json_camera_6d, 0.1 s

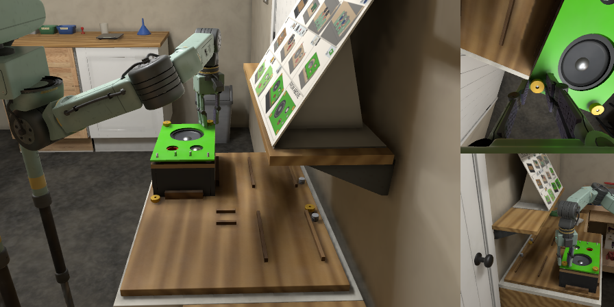R -66 -110 1223, 0 90 44, -90 19 -39, 32. Base. Camera 590, 0 -90 -44
{"arm": {"position": [-0.066, -0.110, 1.223], "rotation": [0.431, 0.399, -0.809, -0.902, 0.187, -0.388], "gripper": 0.032}, "base": [0.000, 0.000, 0.000]}

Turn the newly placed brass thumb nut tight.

{"arm": {"position": [-0.067, -0.110, 1.224], "rotation": [0.810, 0.263, -0.525, -0.587, 0.353, -0.728], "gripper": 0.038}, "base": [0.000, 0.000, 0.000]}
